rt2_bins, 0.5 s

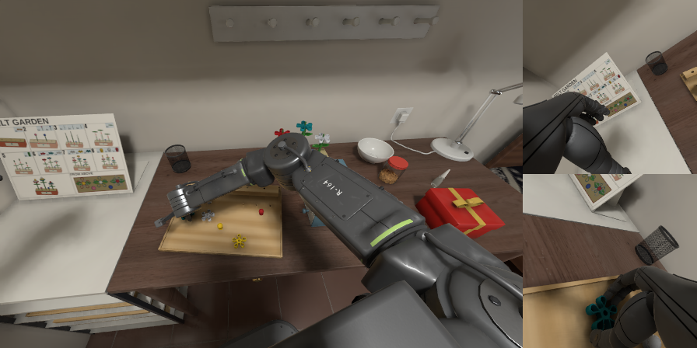R 558 88 22, 0 0 -100, 98 21 0, 38, tips 12 14 104, 20 64 105, 5 65 105, -8 34 51, -18 34 47. L 459 337 353, 0 0 -100, -100 0 0, 81, tips 13 10 103, 18 -89 104, 3 -90 105, -11 -90 102, -24 -88 86. Base. Head -21 46. Camera 129 -26 596, 65 -25 -72, -35 -93 0

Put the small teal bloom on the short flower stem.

0 134 88 166 128 123 120 184 128 128 128 128 128 128 128 128 128 128 128 128 128 128 128 128 128 128 128 128 128 0 128 128 128 128 128 128 128 128 128 128 128 128 128 128 128 128 128 128 128 128
